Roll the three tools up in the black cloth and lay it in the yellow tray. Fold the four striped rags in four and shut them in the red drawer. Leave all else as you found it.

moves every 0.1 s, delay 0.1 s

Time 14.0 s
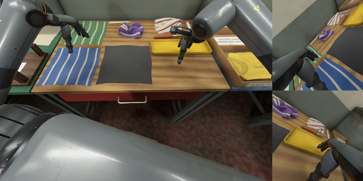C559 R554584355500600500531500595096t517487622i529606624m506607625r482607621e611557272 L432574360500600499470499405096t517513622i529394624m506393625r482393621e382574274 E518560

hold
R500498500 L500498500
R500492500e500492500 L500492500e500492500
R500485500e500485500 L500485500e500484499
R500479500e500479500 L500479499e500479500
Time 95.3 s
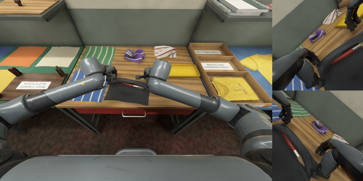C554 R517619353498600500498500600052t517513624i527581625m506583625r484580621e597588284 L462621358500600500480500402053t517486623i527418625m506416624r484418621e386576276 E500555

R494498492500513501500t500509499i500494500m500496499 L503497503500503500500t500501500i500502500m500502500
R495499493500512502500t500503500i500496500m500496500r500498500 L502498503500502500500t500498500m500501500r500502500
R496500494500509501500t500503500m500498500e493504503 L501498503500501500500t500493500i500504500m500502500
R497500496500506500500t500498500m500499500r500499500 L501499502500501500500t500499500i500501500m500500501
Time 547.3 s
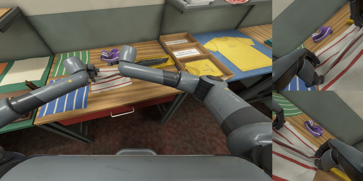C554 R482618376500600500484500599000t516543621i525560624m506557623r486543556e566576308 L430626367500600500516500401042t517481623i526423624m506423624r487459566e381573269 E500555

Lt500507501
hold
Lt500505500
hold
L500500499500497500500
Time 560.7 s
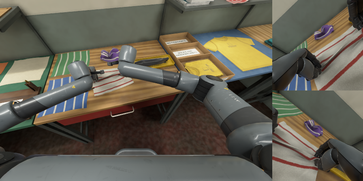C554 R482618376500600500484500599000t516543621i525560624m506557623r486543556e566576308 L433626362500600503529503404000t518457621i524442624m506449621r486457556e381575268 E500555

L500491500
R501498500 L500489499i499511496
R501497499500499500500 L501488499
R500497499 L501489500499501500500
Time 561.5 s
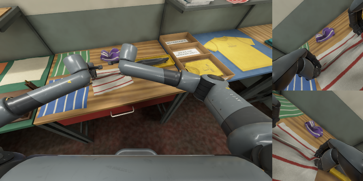C554 R482617376500600500481500598000t516543621i525560624m506557623r486543556e567576308 L434618362500600501527501404000t517455621i524442625m506450621r486457556e380572268 E500555

L500495500
R500500500500499500500
hold
L500500500
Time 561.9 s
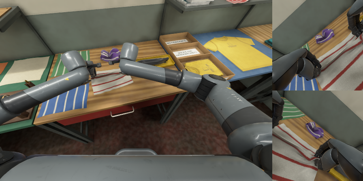C554 R482616376500600500478500597000t516543621i525560624m506557623r486543556e568575308 L434615362500600500525500403000t517455621i524442625m506450621r486457556e380570269 E500555

hold
hold
R501499500
R501499499
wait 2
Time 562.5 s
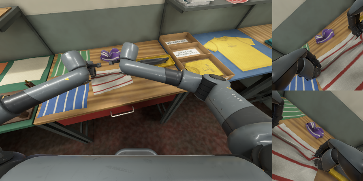C554 R482616376500600500477500597000t516543621i525560624m506557623r486543556e568575308 L434615362500600500526500403000t517455621i524442625m506450621r486457556e380570269 E500555

hold
R500496500 L500496500
R500492500500499500500 L500492500
R500487499 L500487500
R500483498500498500500 L500483499e498490502
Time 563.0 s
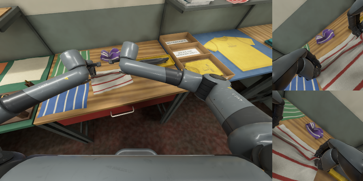C554 R482614376500600500477500597000t516543621i525560624m506557623r486543556e568575308 L434614362500600500526500403000t517455621i524442625m506450621r486457556e380570269 E500555

R500480497 L501481499
R501479497500499500500 L502479499
R503478496500499500500 L502478498
R505477496499499499500e505488503 L504477498
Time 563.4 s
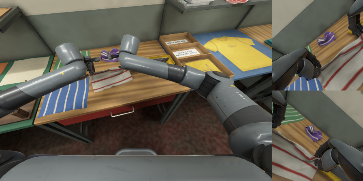C554 R482606375500600500475500597000t516543621i525560624m506557623r486543556e569572309 L434606362500600500526500403000t517455621i524442625m506450621r486457556e379566270 E500555

R509477496e507487503 L509477497498500500500
R513478496498500499500 L513477496
R518480496497500499500 L518479495497500499500
R521482495497500500500 L522482494497500499500
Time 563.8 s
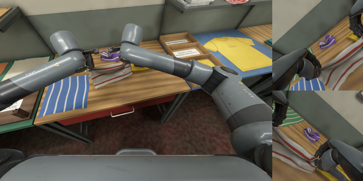C554 R486596373501600499474501597000t516543621i525560624m506557623r486543556e573567310 L438596360500600499526499403000t517455621i524442625m506450621r486457556e380564273 E500555

R525487494496500499500 L526487493497500499500
R529492493496500499500 L529492492496500499500
R531496492497500499500 L531496492
R533497492497500499500 L533497493497500500500
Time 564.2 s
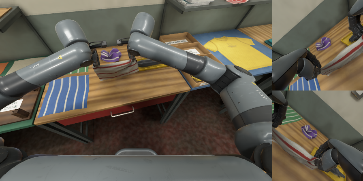C554 R497590370501600494474506596000t516543621i525560624m506557623r486543556e580566308 L449590357502600494526493404000t517455621i524442625m506450621r486457556e385565281 E500555

R534497492497500499500 L534497492497500499500
R535498492497500499500e527495486 L535498492497500499500e520502522
R536498492497500499500 L537498491497500499500e520497523
R537498491497500499500 L538498490497500499500e519488523
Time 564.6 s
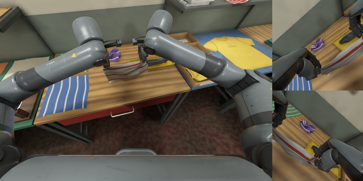C554 R512589366503599490474510596000t516543621i525560624m506557623r486543556e592565302 L463589353503599489526489404000t517455621i524442625m506450621r486457556e393567291 E500555

R537499490496500499500 L537498490497500499500e518480522
R537499490496500499500 L536499490497500499500e517478520
R536499489497500499500 L536499489497501499500e518478519
R535499489497500498500 L535499488497501499500e520477518
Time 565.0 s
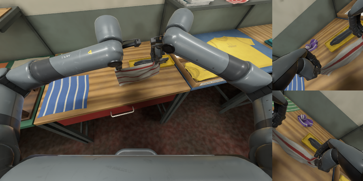C554 R528589362504599485475515596000t516543621i525560624m506556623r486543556e603563294 L480589349504599485526485405000t517455621i524442625m506450621r486457556e401559301 E500555

R534500488496500498500 L534499487497500499500e520477516
R533500486496500499500 L533500486496500498500e523481515
R532501484496500499500 L532501485496500498500e522482513
R531501484496500499500 L530501484496500499500e521487511
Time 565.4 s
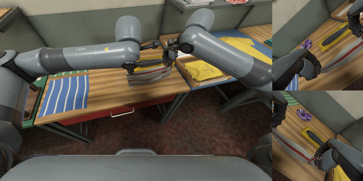C554 R543589356505598481475520595000t516543621i525560624m506556623r486543556e613560283 L495589343505598480525479405000t517455621i524442625m506450621r486457556e410550308 E500555

R529502484496500499500 L529502483496500499500e522490510
R528504483495500499500 L529504482496500498500e521489509
R527506482495500498500 L527505481496500498500e521493508
R526506481496500498500 L526506481496500499500e522499507
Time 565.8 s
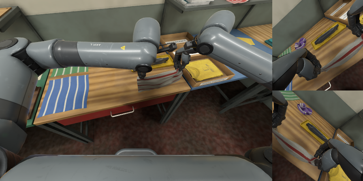C554 R556590349506597475475526593000t516543621i525560624m506556623r486543556e620555272 L508589336507596474525473407000t517455621i524442625m506450621r486457556e420544313 E500555

R524506481496500499500 L524507481496500499500
R522506482496500499500 L522506481496500499500
R517505486497500499500 L517505485
R511504490498500499500t503511496 L511504490498500499500
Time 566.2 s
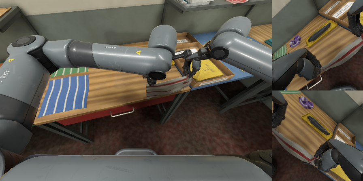C554 R567592340508595469476532592000t516543621i525560624m506556623r486543556e624549261 L519592327508595468525467409000t517455621i524442625m506450621r486457556e430545315 E500555

R505502495 L505502495
R501500499499500500500
Ri499491498
R500500500
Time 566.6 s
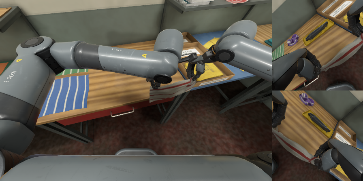C554 R570593338509594467476534591000t516543621i525560624m506556623r486543556e625546257 L522593324509594467524466409000t517455621i524442625m506450621r486457556e433546316 E500555

Rm500494497
Rm500493497
Rt502512495i499491497
hold
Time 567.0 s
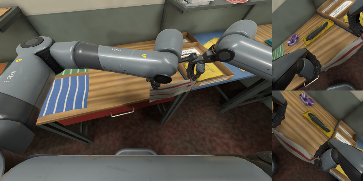C554 R570593338509594467476534591000t516543621i525560624m506556623r486543556e625546258 L522593324509594467524466409000t517455621i524442625m506450621r486457556e432546316 E500555

hold
hold
hold
hold
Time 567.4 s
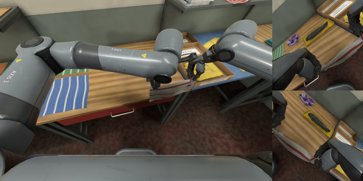C554 R570593338509594467476534591000t516543621i525559624m506556623r486543556e625546257 L522593324509594467524466409000t517455621i524442625m506450621r486457556e432546316 E500555

hold
hold
R500503499 L500503499
R500507498 L500507498
R500513497 L500513498
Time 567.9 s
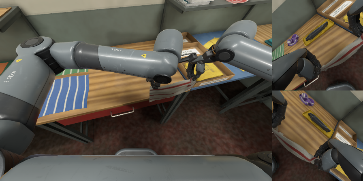C554 R570594337509594467476534591000t516543621i525559624m506556623r486543556e625546257 L522594324509594467524466409000t517455621i524442625m506450621r486457556e432546316 E500555

R500517498 L500517498
R500519500 L500519500
R499519505 L499519504
R498516511 L497516511
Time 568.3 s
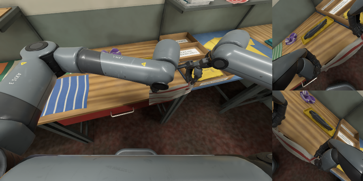C554 R570601337509594467476534591000t516543621i525559624m506556623r486543556e625548257 L522601324509594467524466409000t517455621i524442625m506450621r486457556e432549316 E500555

R496512517499500499500 L495512517499500499500
R494509521 L495509521498500499500
R493508521499500500500 L494508522
R494508520498500500500 L494509521499500500500
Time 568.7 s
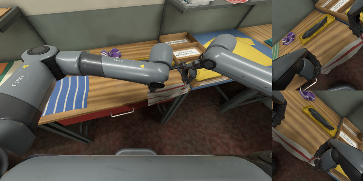C554 R569607343509593466476536590000t516543621i525559624m506556623r486543556e623557264 L521606330509593465524464410000t517455621i524443625m506450621r486457556e431552315 E500555

R494509520498500499500 L494509520498500499500e496501499
R494510521498500499500 L494509520498500499500e496500499
R494510521 L494510520498500499500
R495510520499500499500 L495510520498500499500
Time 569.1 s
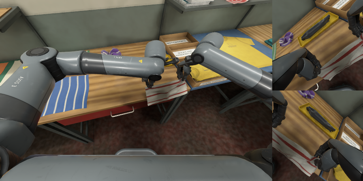C554 R566611352510592462476539589000t516543621i525559624m506556623r486543556e618563274 L518611339510592463524461411000t517455621i524443625m506450621r486457556e429553315 E500555

R495510519498500499500 L495510520498500499500
R494509520498500499500 L494510520498500500500
R494509520498500499500 L494509520498500499500
R495509519498500499500 L495508520498500499500
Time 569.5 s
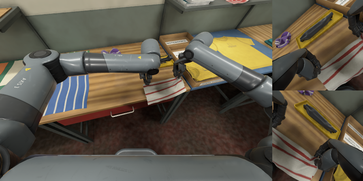C554 R564615361511591459477542588000t516543621i525559624m506556623r486543556e611567282 L516615348510591459523458412000t517455621i524443625m506450621r486457556e430555315 E500555

R495509519498500499500 L495508519498500499500
R495508520498500500500 L495508519498500499500
R495508519498500500500 L495508519497500499500
R495507518498500499500 L495508518497500499500
